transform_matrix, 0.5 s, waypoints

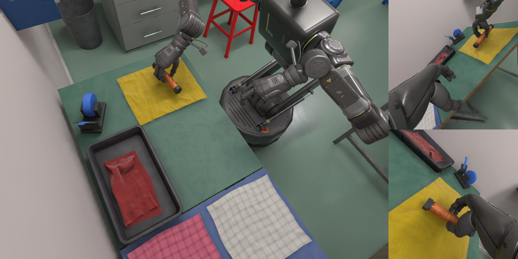R 659 -36 859, 10 1 -100, 99 12 10, 26, tips 15 26 124, 24 67 125, 6 67 126, -10 43 56, -22 42 51. L 469 259 953, 14 -4 -99, -95 29 -15, 60, tips 15 -9 124, 24 -84 125, 6 -84 125, -10 -40 66, -22 -39 60. Base. Camera 921 548 1644, -27 -37 -89, -87 49 7
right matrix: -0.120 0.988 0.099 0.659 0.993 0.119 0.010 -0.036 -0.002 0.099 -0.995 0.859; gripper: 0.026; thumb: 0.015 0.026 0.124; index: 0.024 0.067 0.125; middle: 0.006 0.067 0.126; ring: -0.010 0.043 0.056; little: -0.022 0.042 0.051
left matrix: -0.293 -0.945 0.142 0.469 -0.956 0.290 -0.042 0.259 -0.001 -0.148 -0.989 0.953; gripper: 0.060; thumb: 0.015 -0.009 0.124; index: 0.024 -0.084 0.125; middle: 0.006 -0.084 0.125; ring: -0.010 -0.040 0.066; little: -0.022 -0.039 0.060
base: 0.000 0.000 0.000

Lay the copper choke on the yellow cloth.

right matrix: 0.001 0.995 0.097 0.671 1.000 -0.001 -0.001 -0.027 -0.001 0.097 -0.995 0.824; gripper: 0.011; thumb: 0.017 0.056 0.113; index: 0.022 0.052 0.121; middle: 0.006 0.051 0.119; ring: -0.010 0.044 0.056
left matrix: -0.294 -0.945 0.141 0.469 -0.956 0.291 -0.042 0.259 -0.001 -0.148 -0.989 0.953; thumb: 0.015 -0.010 0.124; little: -0.021 -0.039 0.060
